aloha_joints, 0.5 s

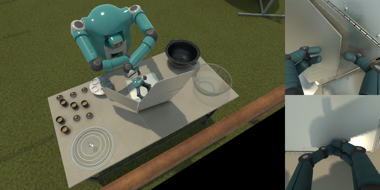R joints 84 15 -90 98 -121 76 18, 342 93 20, 17 6 -98, -3 -100 -7, 0, tips 0 -5 142, 12 6 144, -12 5 142. L joints 104 25 -88 68 -140 78 30, 709 38 279, 80 28 -53, 50 -80 34, 46, tips 0 32 130, 12 -31 131, -12 -31 131. Torso joints 468. Base. Camera 1191 -214 1185, -48 21 -85, 41 91 0
[1.823, 0.428, -1.535, 1.182, -2.446, 1.354, 0.518, 0.36, 0.000, 0.032, 0.130, 0.012, -0.031, 0.131, -0.012, -0.031, 0.131, 1.470, 0.262, -1.569, 1.713, -2.118, 1.321, 0.319, 0.00, 0.000, -0.005, 0.142, 0.012, 0.006, 0.144, -0.012, 0.005, 0.142, 0.468, 0.000, 0.000, 0.000]

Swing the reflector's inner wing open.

[1.823, 0.691, -1.524, 1.597, -2.388, 1.387, 0.516, 0.36, 0.000, 0.032, 0.130, 0.012, -0.031, 0.131, -0.012, -0.031, 0.131, 1.464, 0.259, -1.580, 1.706, -2.127, 1.317, 0.320, 0.00, 0.000, -0.007, 0.143, 0.012, 0.006, 0.144, -0.012, 0.009, 0.145, 0.467, 0.000, 0.000, 0.000]
